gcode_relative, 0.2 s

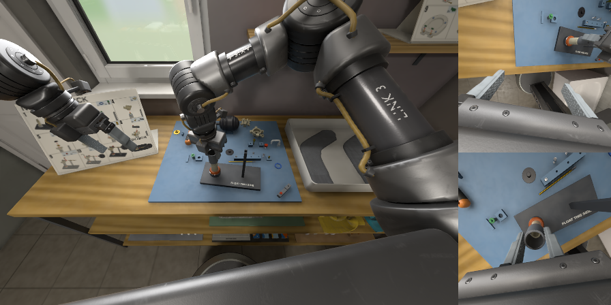R 491 -11 971, 15 -10 -98, -52 -85 1, 36. L 450 245 1097, 0 -31 -95, -34 -89 29, 110. Base. Head -9 50. Camera 127 -12 1401, 64 -11 -76, -16 -99 0

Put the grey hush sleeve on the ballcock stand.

T1 G91 G1 X-0.5 Y0.1 Z-20.4 A0.0 B0.0 C0.0 S30.8
